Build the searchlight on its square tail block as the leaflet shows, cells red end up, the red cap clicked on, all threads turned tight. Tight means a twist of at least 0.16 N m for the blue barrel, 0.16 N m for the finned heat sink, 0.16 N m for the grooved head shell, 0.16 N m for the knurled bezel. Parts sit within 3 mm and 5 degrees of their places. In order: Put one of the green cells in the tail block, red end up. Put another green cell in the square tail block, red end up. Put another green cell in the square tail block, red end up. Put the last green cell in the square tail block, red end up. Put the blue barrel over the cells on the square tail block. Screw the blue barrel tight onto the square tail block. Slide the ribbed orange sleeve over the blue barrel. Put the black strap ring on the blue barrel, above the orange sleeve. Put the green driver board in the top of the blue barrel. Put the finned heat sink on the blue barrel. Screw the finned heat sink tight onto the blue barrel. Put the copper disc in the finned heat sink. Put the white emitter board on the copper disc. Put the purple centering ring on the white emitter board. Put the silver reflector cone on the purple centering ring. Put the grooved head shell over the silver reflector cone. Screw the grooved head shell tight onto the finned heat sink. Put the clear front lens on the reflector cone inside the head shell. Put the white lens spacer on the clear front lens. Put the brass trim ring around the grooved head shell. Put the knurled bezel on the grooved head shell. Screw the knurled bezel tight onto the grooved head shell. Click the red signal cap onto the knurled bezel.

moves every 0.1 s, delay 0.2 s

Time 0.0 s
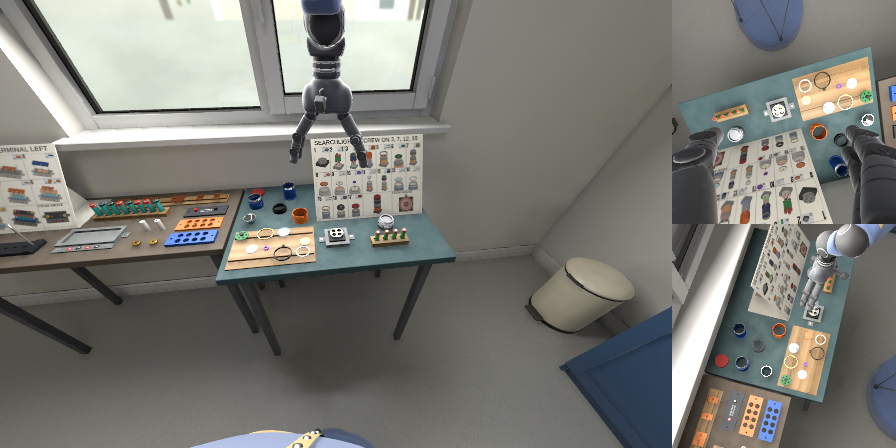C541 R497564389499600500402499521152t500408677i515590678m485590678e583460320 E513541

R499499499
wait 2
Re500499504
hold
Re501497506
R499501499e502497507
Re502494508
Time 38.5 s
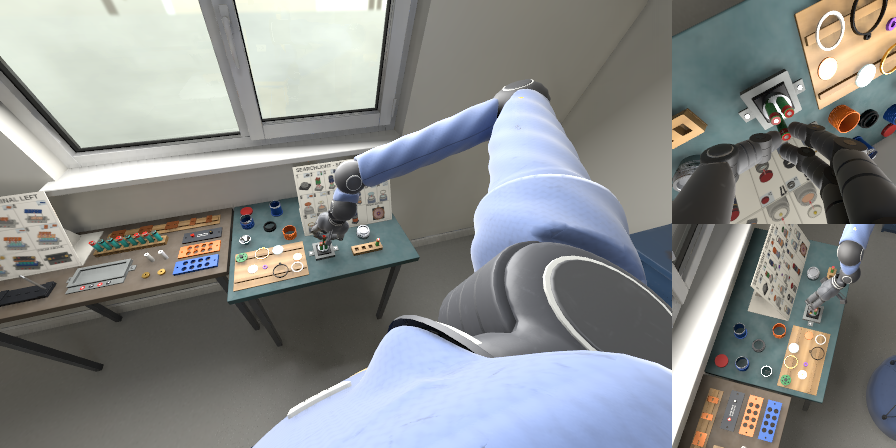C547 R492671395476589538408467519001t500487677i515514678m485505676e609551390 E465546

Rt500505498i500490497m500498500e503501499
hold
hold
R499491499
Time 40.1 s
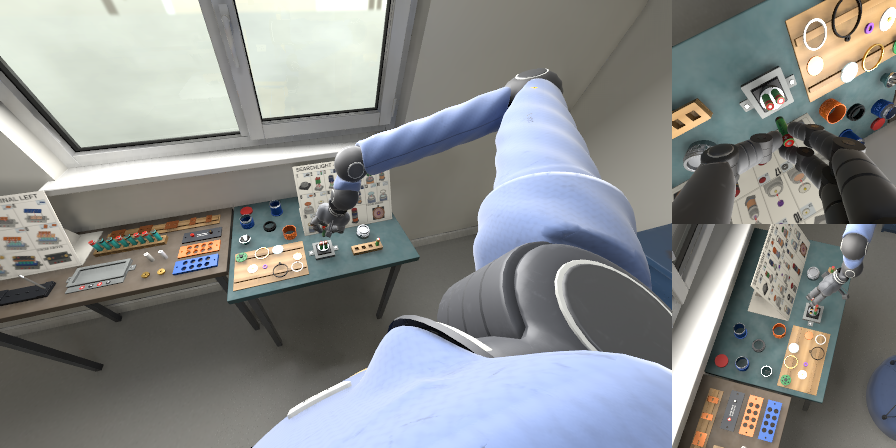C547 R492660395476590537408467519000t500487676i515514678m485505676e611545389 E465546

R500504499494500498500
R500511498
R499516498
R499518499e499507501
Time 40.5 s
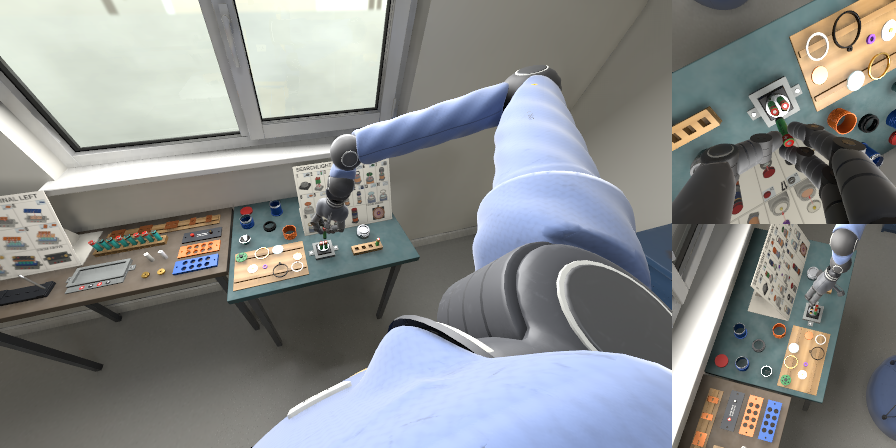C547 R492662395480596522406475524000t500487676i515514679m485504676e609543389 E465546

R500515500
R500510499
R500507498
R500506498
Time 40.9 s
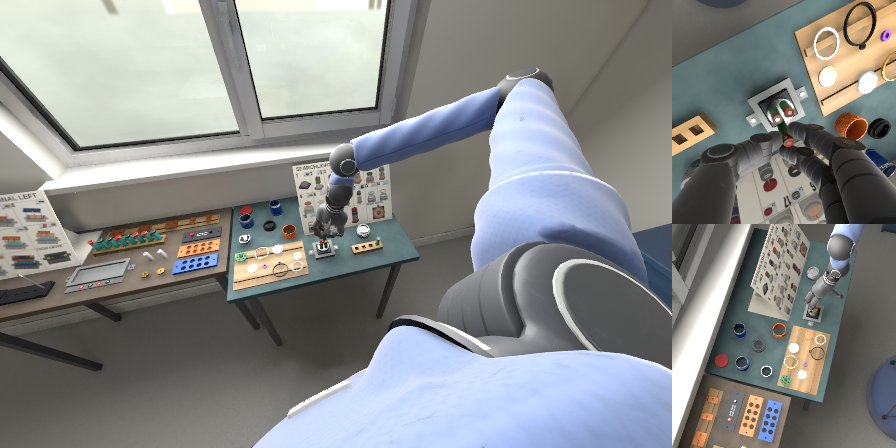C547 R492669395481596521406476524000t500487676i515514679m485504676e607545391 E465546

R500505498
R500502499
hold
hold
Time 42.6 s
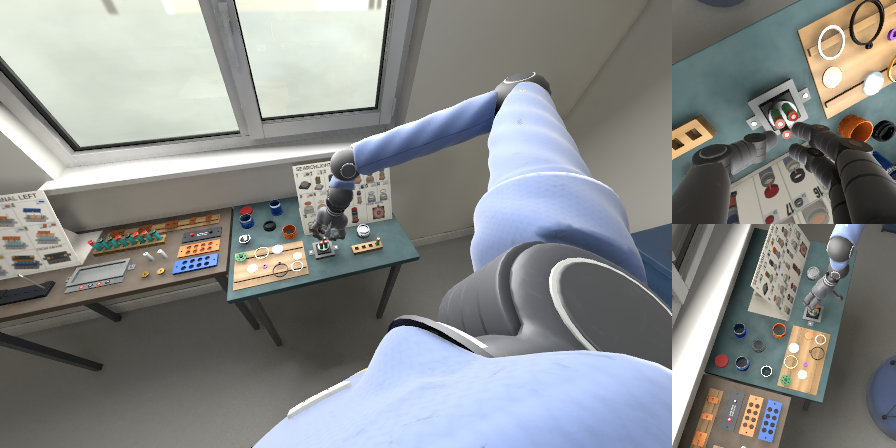C547 R492671395480596521406475524018t500479676i515520678m485519678e607547391 E465546

R544486500504498501500e557504466
R550492501505498501500
R552496501505498501500
R552499501505498501500
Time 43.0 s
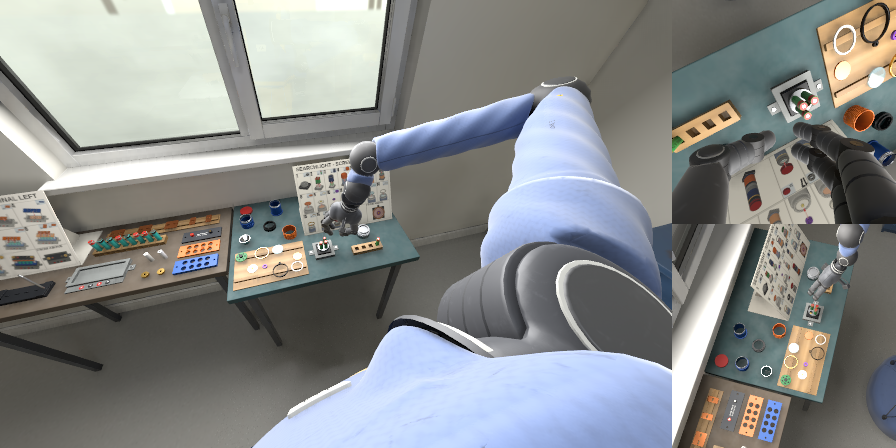C547 R506665395478594525406473521021t500477676i515521678m485521678e622547382 E465546

R551500501505498501500
R550502501505498501500
R551503502505498501500
R546504501505498501500
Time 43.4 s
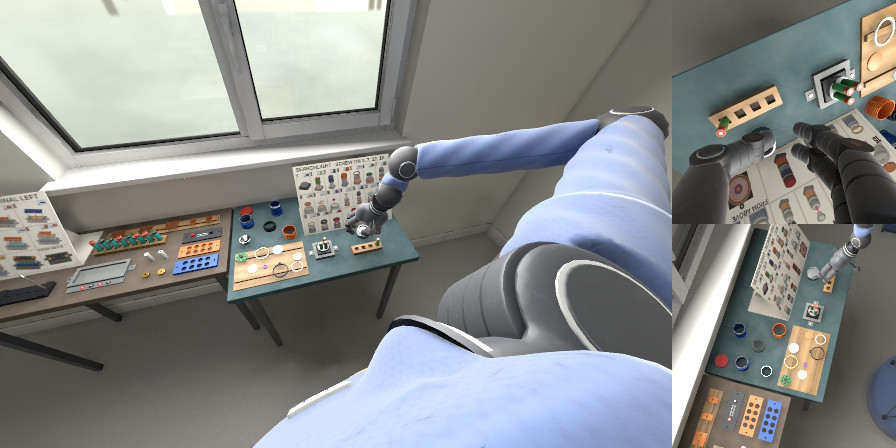C546 R527665396476592531406470516021t500477676i515521678m485521678e648554361 E465546

R539507500505498500500e535515446
R524509500503499500500e521512465
R510509500
R501506500
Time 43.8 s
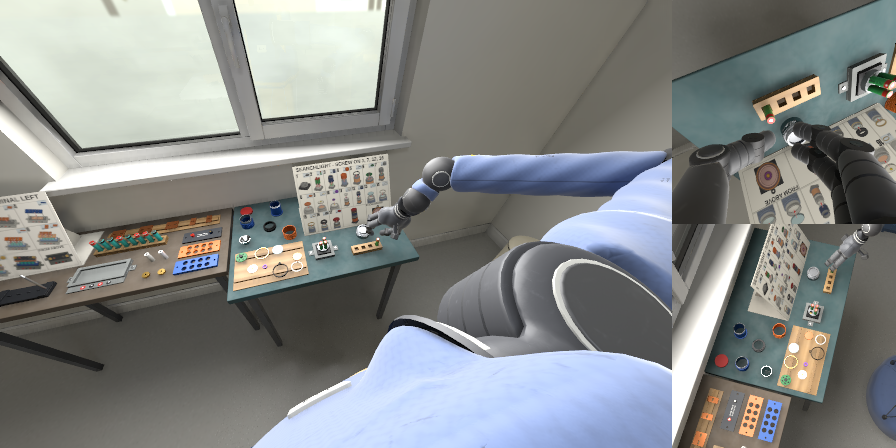C546 R545668398474590536406468511021t500477676i515521678m485521678e665561338 E465546

hold
hold
hold
hold
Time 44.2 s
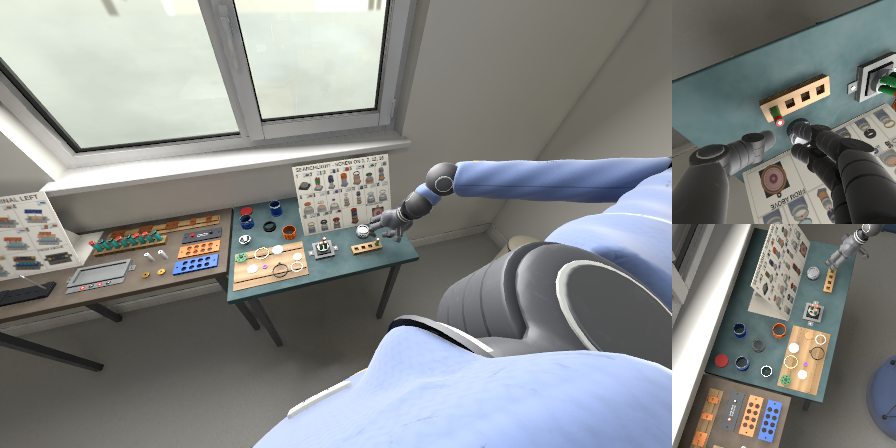C546 R546670398474590536406468511021t500477676i515521678m485521678e667562334 E465546

R499507499
R499515499
R500517499
R500512499e500495503
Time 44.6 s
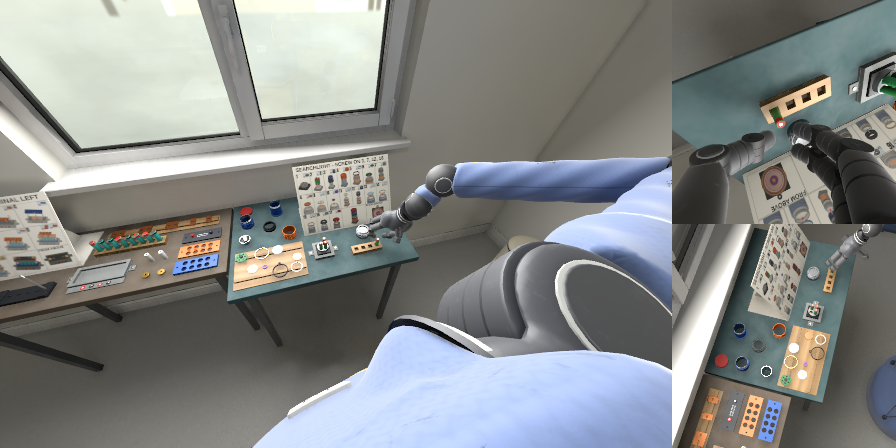C546 R546673398474590536406468511021t500477676i515521678m485521678e667562335 E465546

R500505499
R500501498
hold
Rt500504500i500496500m500496500
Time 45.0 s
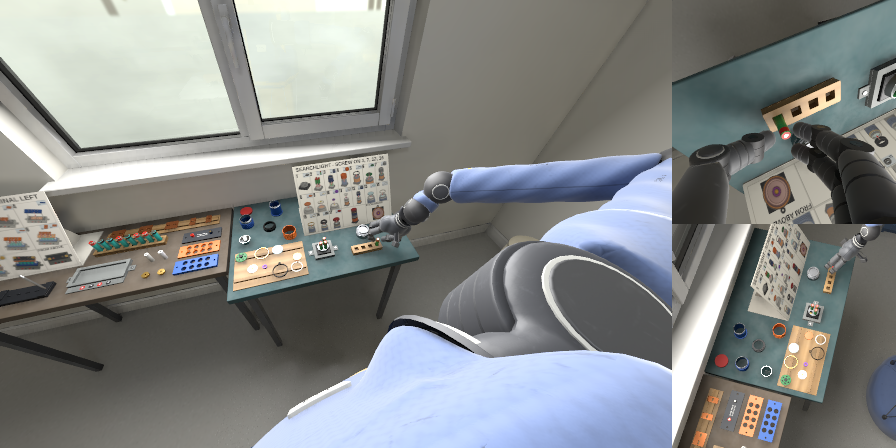C546 R546677398474590536406468511021t500477676i515521678m485521678e666560337 E465546

Ri500495500
Rt500505500i500495500m500495500
Rt500505500i500495500m500495500
Rt500504500i500495500m500495500
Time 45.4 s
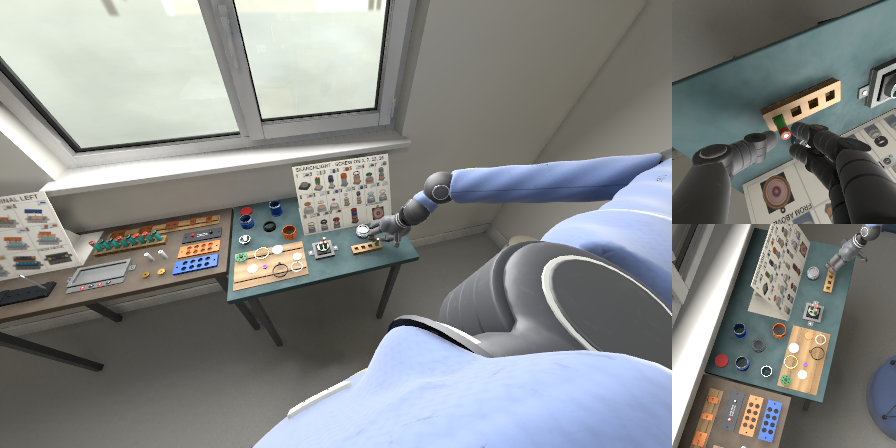C546 R546677398474589536406468511014t500481676i515517678m485518678e666560337 E465546

Rt500505500i500495500m500495500
Rt500499500i500500499m500495500
Ri500500499m500495500
Rt500502499i500497499m500500499
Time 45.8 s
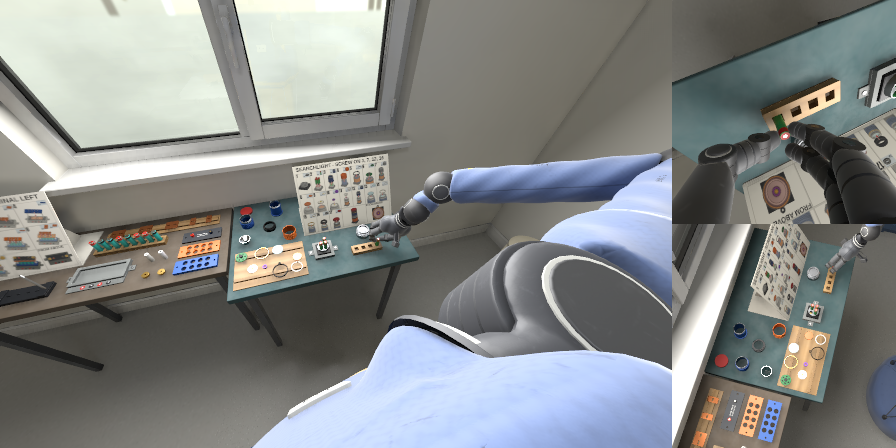C546 R546677398474589536406468511006t500485677i515514679m485512678e666560337 E465546

Rt500506498i500495499m500499499
Rt500509497i500493498m500498498
Rt500509497i500492497m500496498
hold
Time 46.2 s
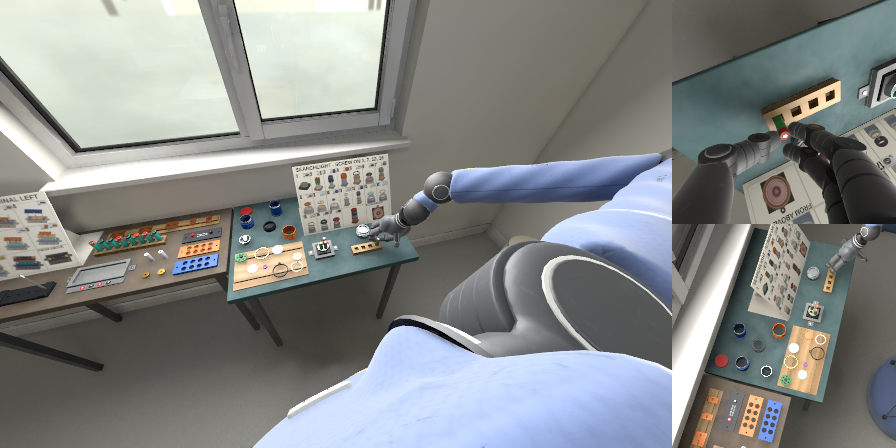C546 R546677398474589536406468511004t500485676i515514679m485509677e666560337 E465546

Ri500491497m500498500
Rt500506498
hold
hold
R499490499
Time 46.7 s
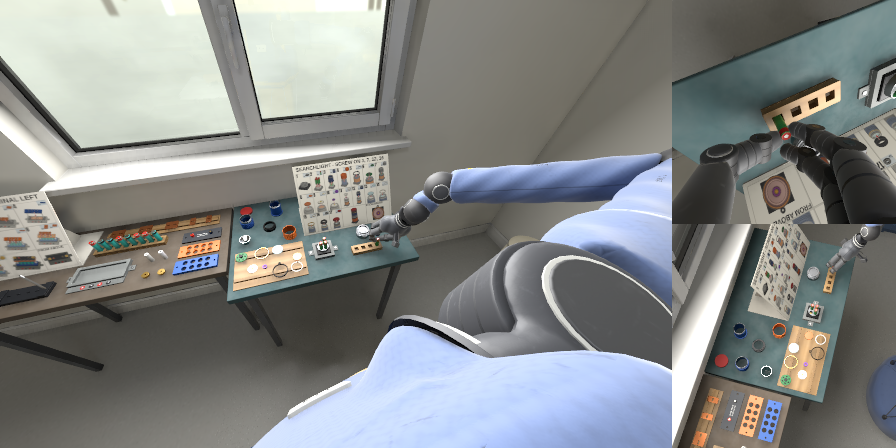C546 R546677398474589536406468511001t500487676i515515679m485506676e666560337 E465546

R498480499500499500500
R491472498500497500500
R482469498500493499500
R465470498499488498500
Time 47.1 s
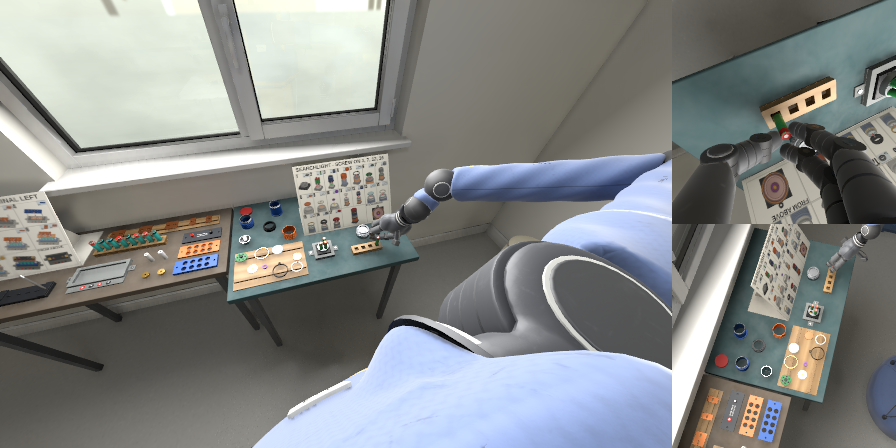C546 R546674398474589536406468510001t500487676i515515679m485506676e666560336 E465546

R452473497498483498500
R444478497498480498500
R442482497499479499500
R441485496500478500500
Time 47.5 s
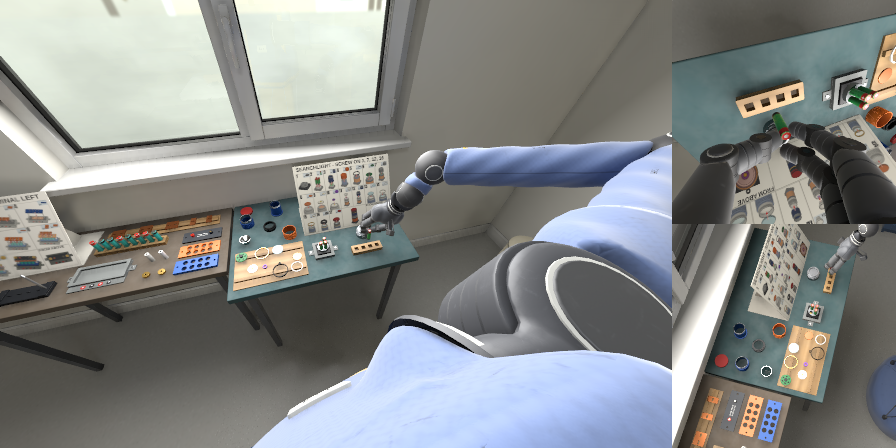C546 R533662397470590531405470495001t500487676i515515679m485506676e660558346 E465546

R441488496500478501500e461488541
R442491496500478501500e460487539
R443493496500478502500e461489535
R451498495500481502500e466494528
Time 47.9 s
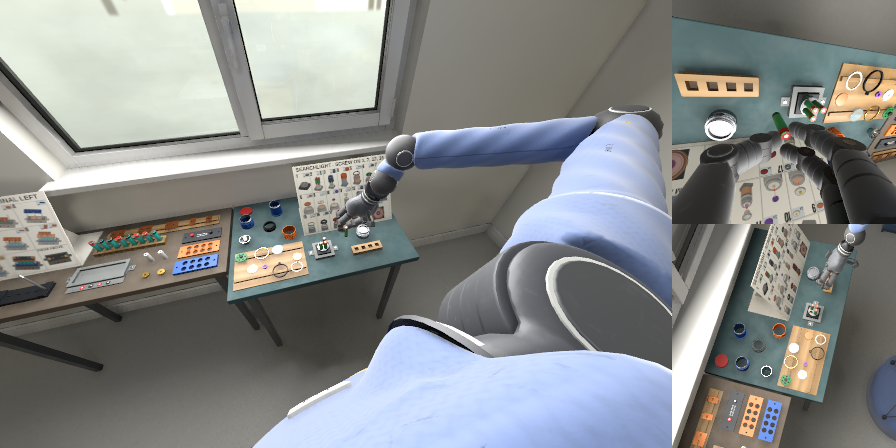C546 R509657396463591519410470467001t500487676i515515679m485506676e644553365 E465546

R463501497501486503500e475497519
R479503498501492502500e487501510
R493505499
R500505498
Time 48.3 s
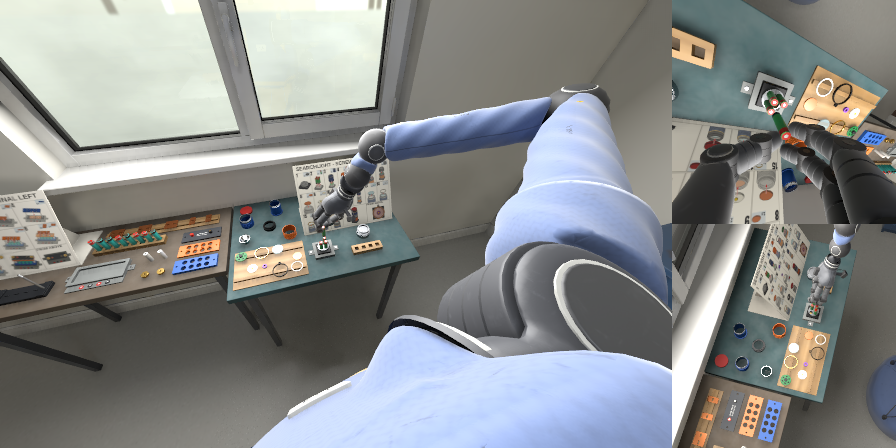C547 R488655394457590509423469444001t500487676i515515679m485506676e628549378 E465546

hold
R500499499
hold
R500499499
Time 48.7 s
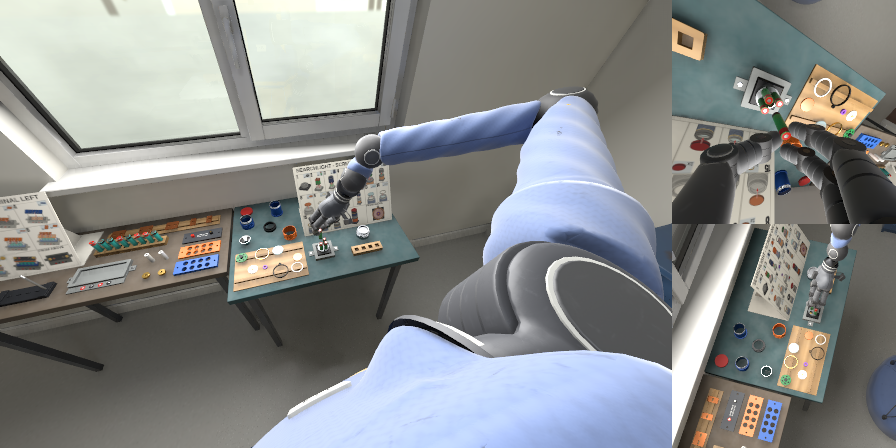C547 R486659394456590508425469442001t500487676i515515679m485506676e627551379 E465546

hold
hold
hold
R498502500
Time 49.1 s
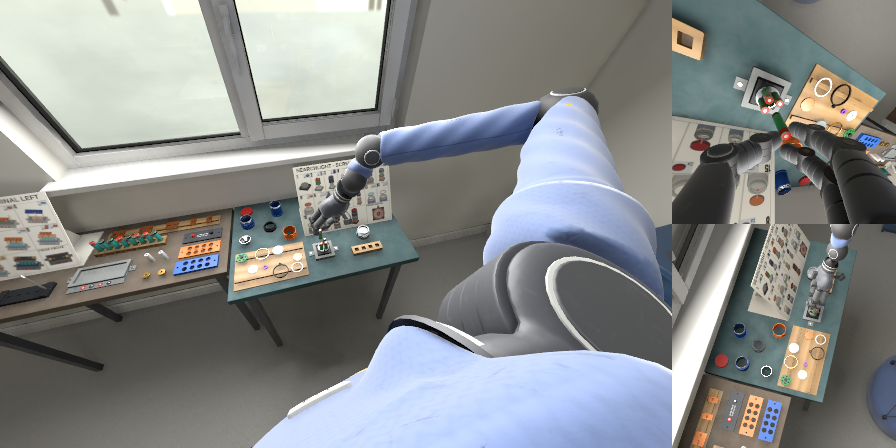C547 R487659394456590508425468442001t500487676i515515679m485506676e627551379 E465546

R497506500499500500500
R498515500
R499522500
R500522499
R500516499500500501500
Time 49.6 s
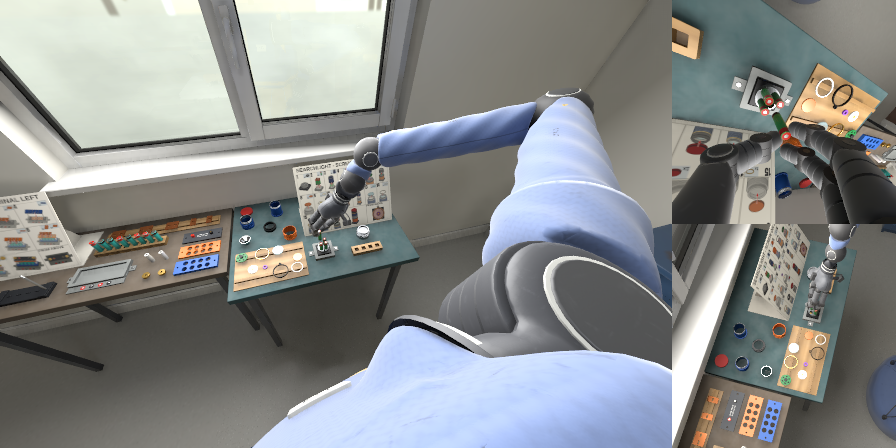C546 R486662395456590507425468442001t500487676i515515679m485506676e625552380 E465546

R500510498
R500506498
R500504498
R500503499e500499501
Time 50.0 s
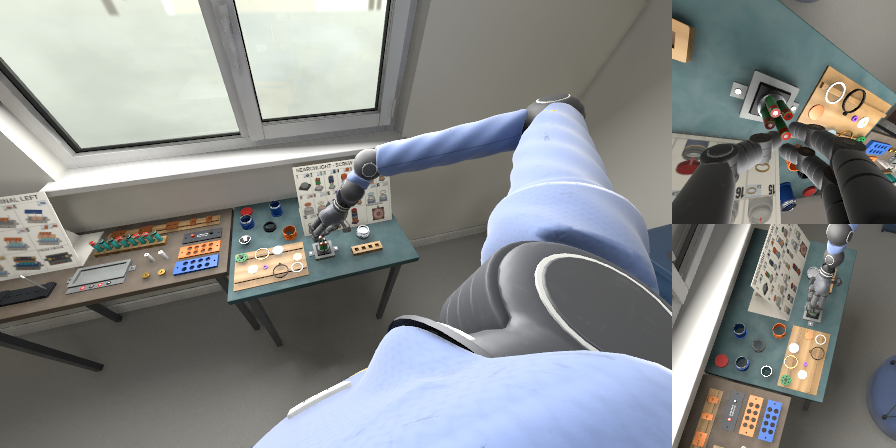C547 R486670395456589507425467443001t500487676i515515679m485506676e624555381 E465546

hold
R499499499
hold
hold
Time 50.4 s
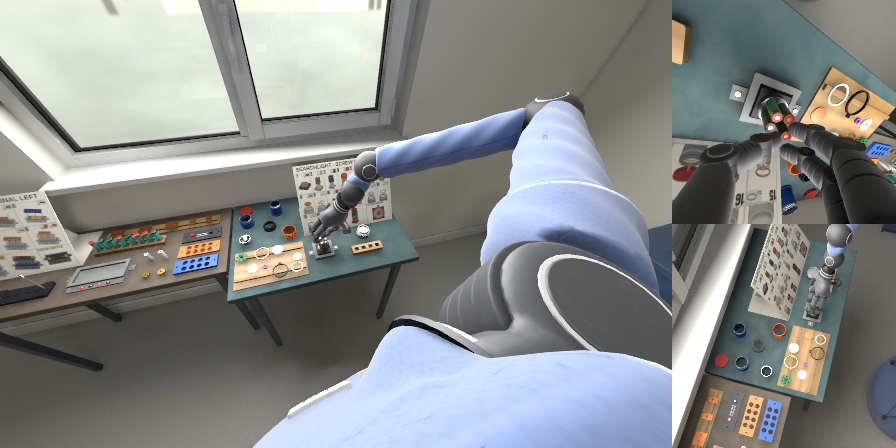C547 R486671395456589507425467443001t500487676i515515679m485506676e624554381 E465546

hold
Rt500503499i500495498
Rt500501500i500499500
Rt500499500i500501500m500502500
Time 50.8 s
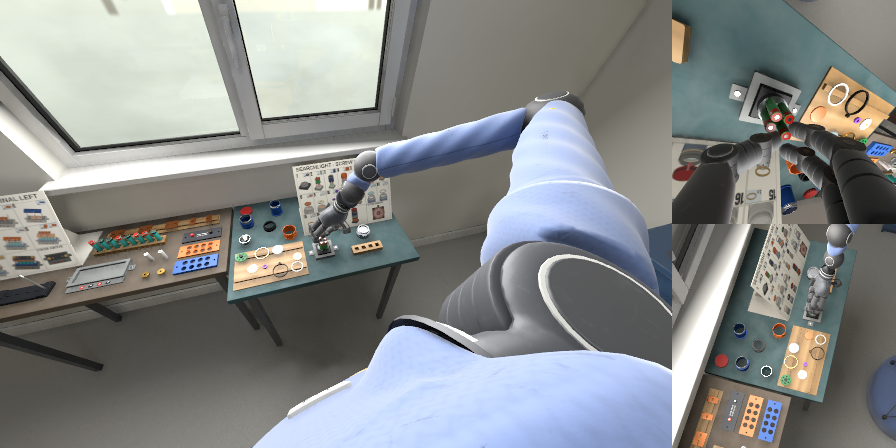C547 R486671395456589507425467443001t500487676i515515679m485506676e624554382 E465546

Rt500497500i500503500m500503500
Rt500496499i500503499m500505500
Rt500495500i500504500m500508501
Rt500497500i500501499m500508501
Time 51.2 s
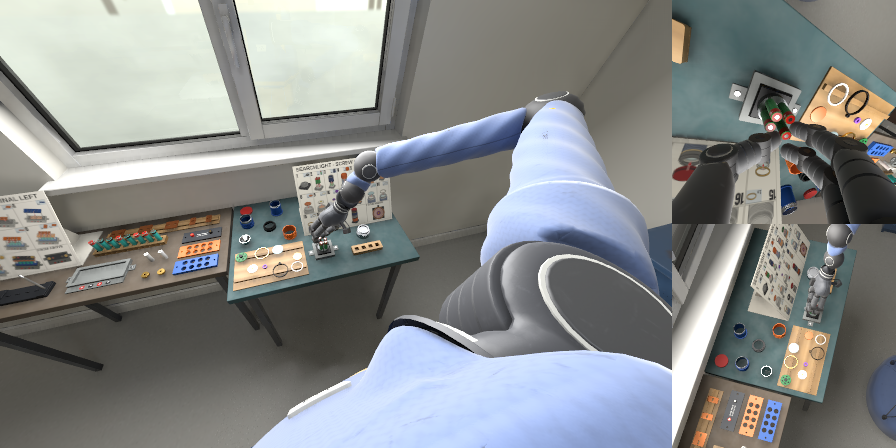C547 R486671395456589507425467443005t500485677i515517679m485507676e624554382 E465546

Rm500506501
R500495499t500493500i500505499m500510501
R499486499t500485500i500514500m500517501
R492480498500500499500t500479500i500521500m500523501
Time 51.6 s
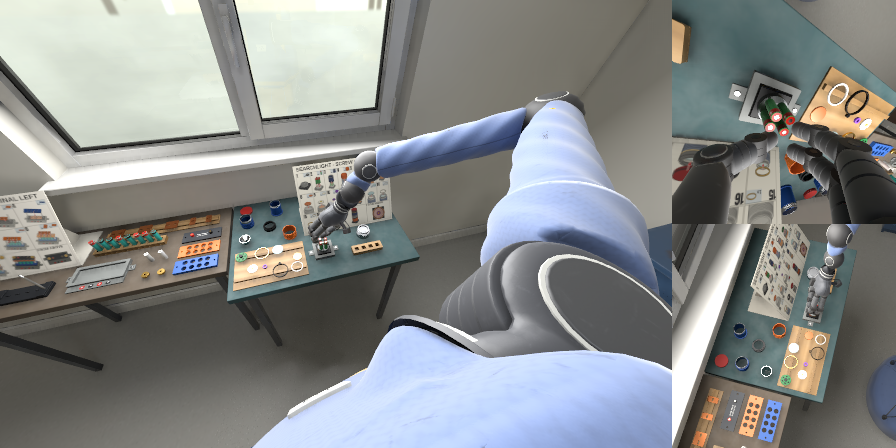C547 R486671395456589507425467443014t500481677i515519678m485515677e624554382 E465546

R478480498501499497500t500484500
R461484500501498495500i500510500
R449488503500498493500e439502534
R443490507500497492500m500502500e429504534
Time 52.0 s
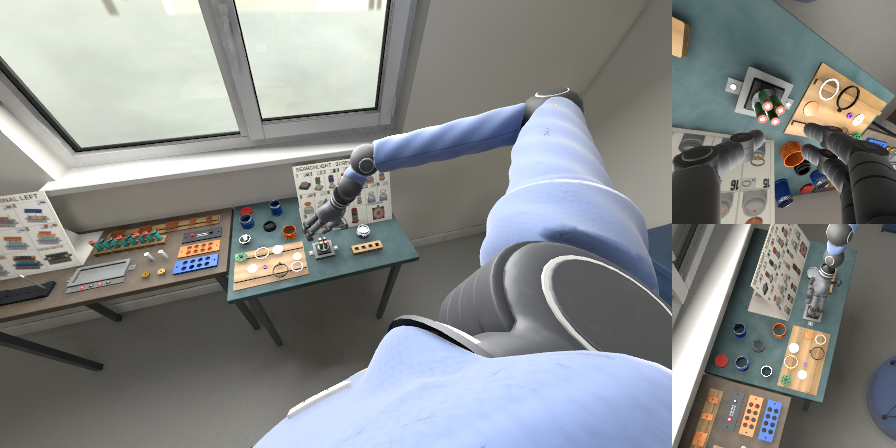C546 R482665395457590507425468442054t500461677i515537678m485537678e620551384 E465546

R443492511501497492500e426496530
R444493518501497491500e423489526
R447494525501497491500e422487521
R450495532501496490500e424488515
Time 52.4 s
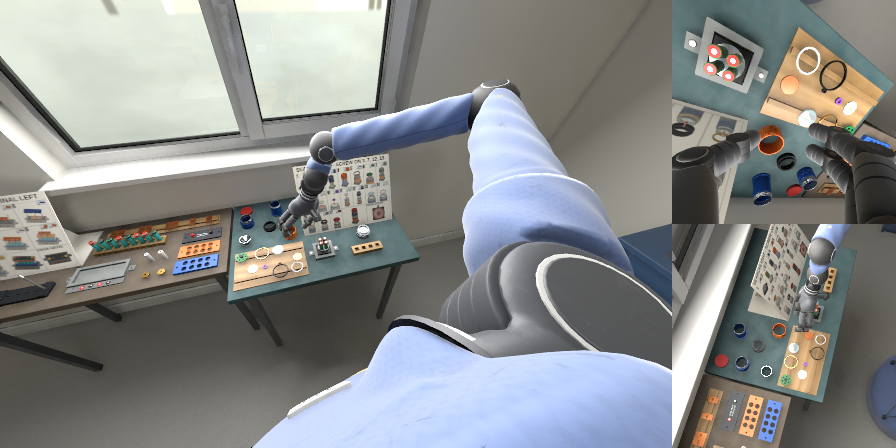C547 R460662398466594506425476439061t500458677i515541678m485541678e592550397 E465546

R456497540501496490500e427488510
R463501546501496490500
R469498553501497491500
R477502554501497491500
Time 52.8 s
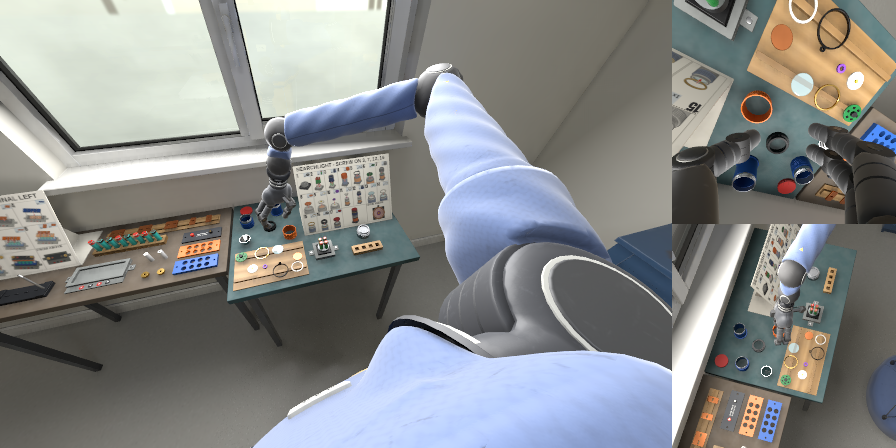C547 R441661411479598504426487434061t500458677i515541678m485541678e561544404 E465546

R484505556501497492500e445498498
R489507554501497493500
R494510543501498495500
R498513530501499496500
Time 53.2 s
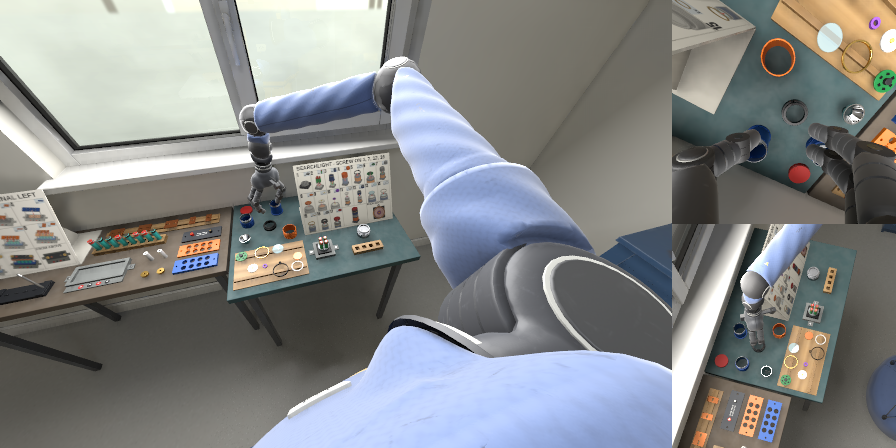C547 R430662434491600502428495431061t500458677i515541678m485541678e536542404 E465546

R501512515502499498500
R501509504
hold
hold
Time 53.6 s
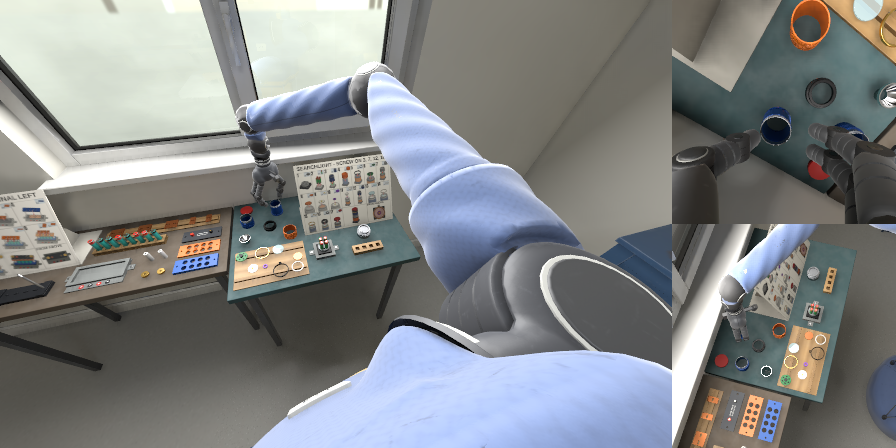C547 R429667448497600502430499429061t500458677i515541678m485541678e524545402 E465546

R500499499
hold
hold
R500488499
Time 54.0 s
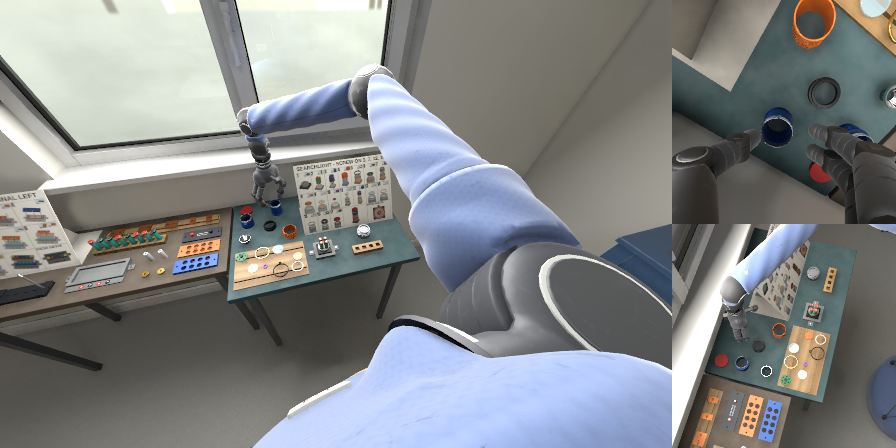C547 R429669448497600503430500429061t500458677i515541678m485541678e524545403 E465546

R501478499
R502477500503500503500
R503487501506500506500
R506504503509500509500
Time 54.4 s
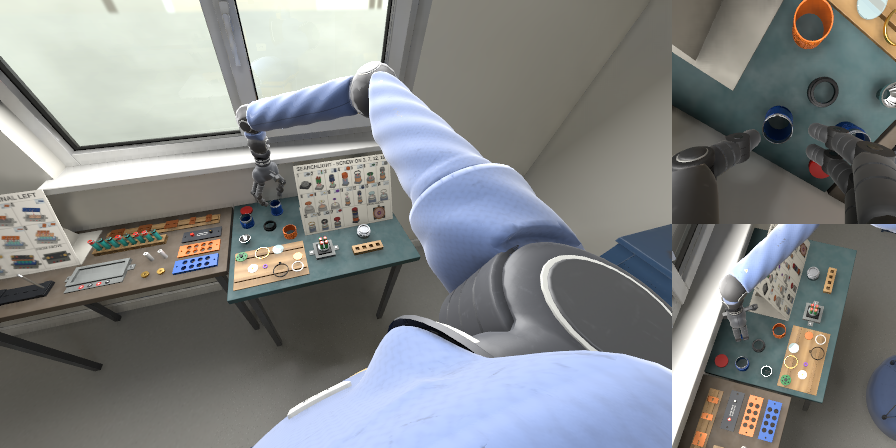C547 R429665448497600503430500429061t500458677i515541678m485541678e525543403 E465546

R505517504510500511500e538513504
R504520502507500508500e525513502
R500512500e510510501
R499506498501500501500
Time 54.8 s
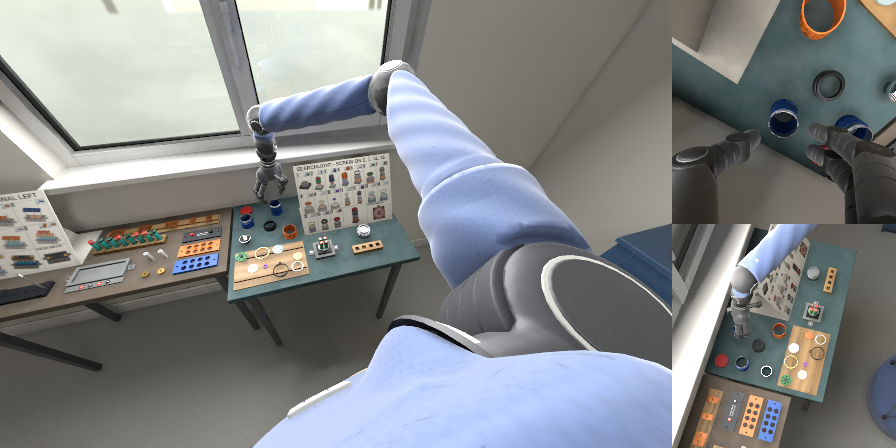C547 R431666450486598514430501429061t500458677i515541678m485541678e539544404 E465546

hold
hold
hold
R500510499
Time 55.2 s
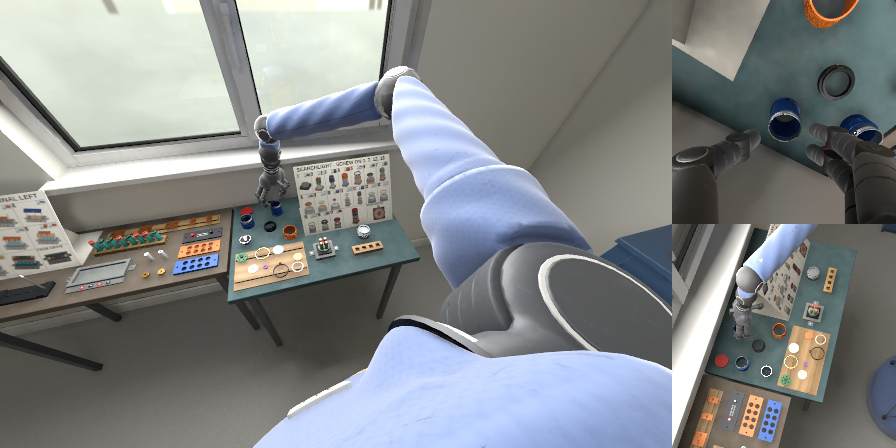C547 R431670450483597517430500429061t500458677i515541678m485541678e541547404 E465546

R500521499
R500524498
R499516498
R500508498
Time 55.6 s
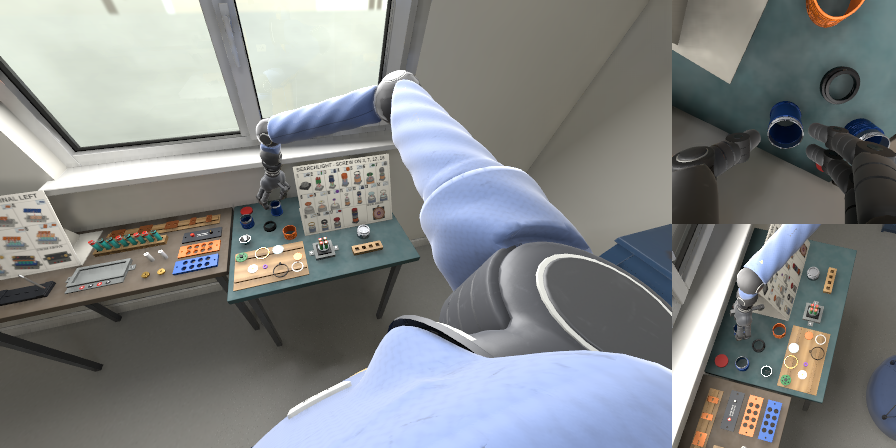C547 R431675451483597517430500429061t500458677i515541678m485541678e540550405 E465546

hold
R500498499
Rt500504500i500496500m500496500
Rt500505500i500495500m500495500
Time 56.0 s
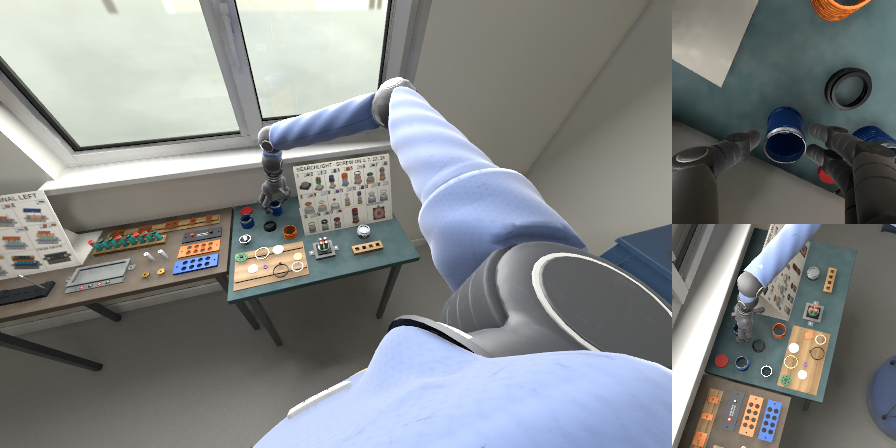C547 R431680450483597517430500429061t500458677i515541678m485541678e540553405 E465546

Rt500505500i500495500m500495500
Rt500505500i500495500m500495500
Rt500505500i500495500m500494500
Rt500505500i500495500m500495500
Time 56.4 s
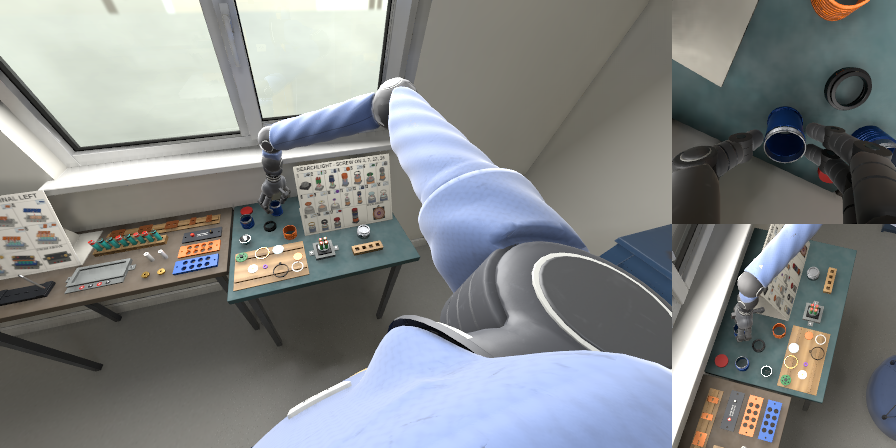C547 R431680450483597517430500429052t500462677i515537678m485537678e540553405 E465546

Rt500501500i500499500m500494500
Rt500505499i500497499m500497499
Rt500510497i500493498m500494498
Rt500515496i500490498m500491497
Rt500513496
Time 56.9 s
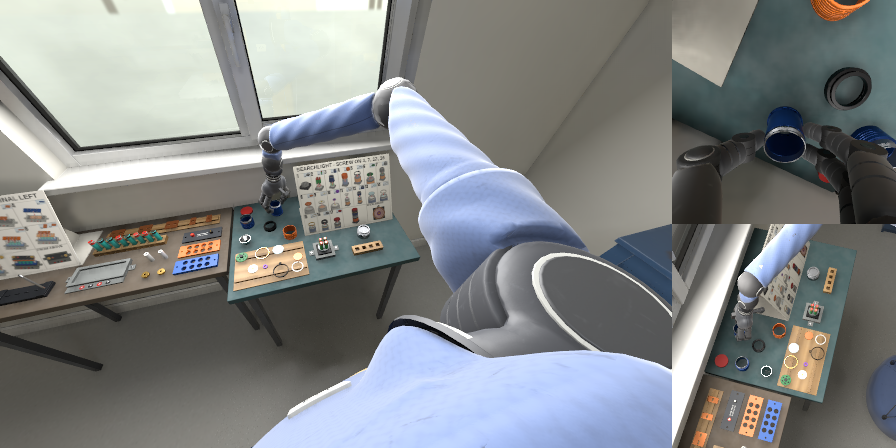C547 R431680450483597517430500429045t500465677i515533678m485532678e540553405 E465546

Rt500513497i500490498m500490498
hold
hold
R501486496500498500500
R504474490500494499500
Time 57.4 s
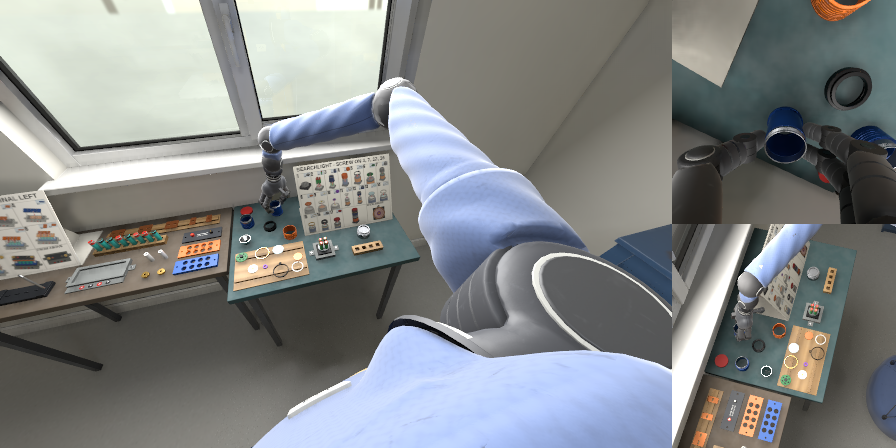C547 R431680450483597517430500429043t500467676i515533678m485532678e540553405 E465546

R511465477500485497500e513475499
R518465463499476495500
R525468454499468495500
R529474450498464495500
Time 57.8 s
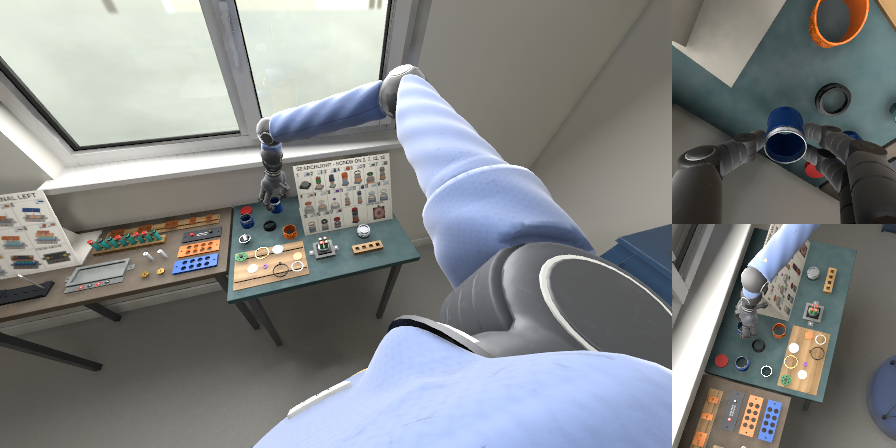C547 R434669444483597515441502419043t500467677i515533678m485532678e544545404 E465546

R535482449497461495500e530481497
R538485451497460496500e531483496
R541488453497459497500e535484494
R545492454496458498500e538491493
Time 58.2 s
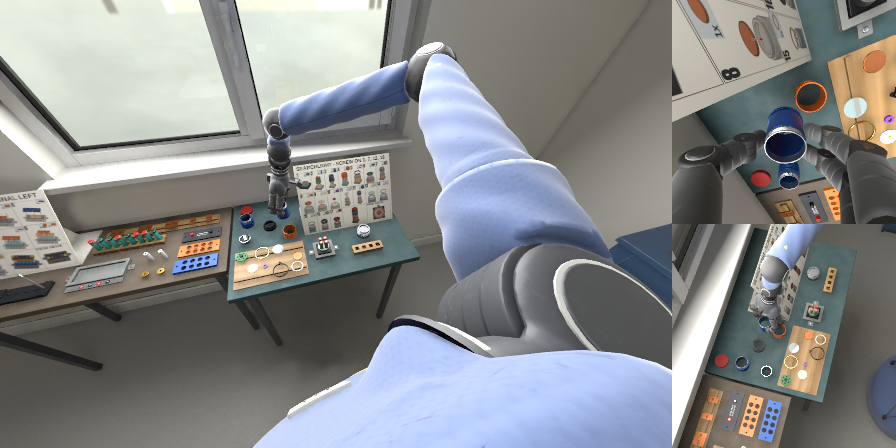C547 R446660424484599505489503401043t500467677i515533678m485532678e557537403 E465546

R547491458496458500500e542492491
R550493462496459501500e544494490
R553496465496460502500e547498488
R553497468496461503500e546501487
